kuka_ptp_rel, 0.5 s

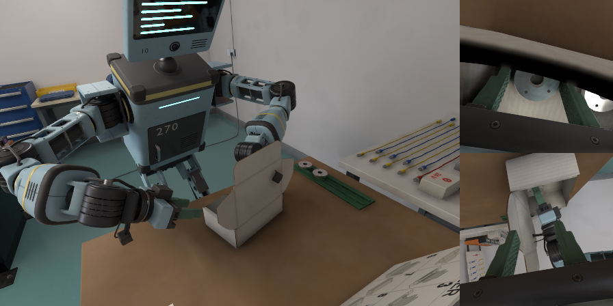R joints 112 53 -87 82 -40 69 -78, 558 -206 187, -7 82 -57, -100 -9 0, 46. L joints 115 16 -108 90 77 -71 84, 536 48 17, 18 2 -98, 10 -99 -1, 66. Torso joints 393. Base. Camera 1008 -389 575, -72 51 -46, 61 79 -9

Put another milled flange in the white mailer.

R: PTP_REL {A1 -0.19, A2 -0.08, A3 -0.07, A4 -0.06, A5 -0.02, A6 -0.09, A7 -0.10}
L: PTP_REL {A1 8.97, A2 6.29, A3 2.90, A4 7.81, A5 7.22, A6 -5.17, A7 -1.32}
L: GRIP(79.5)
SET_torso({t1 1.3})
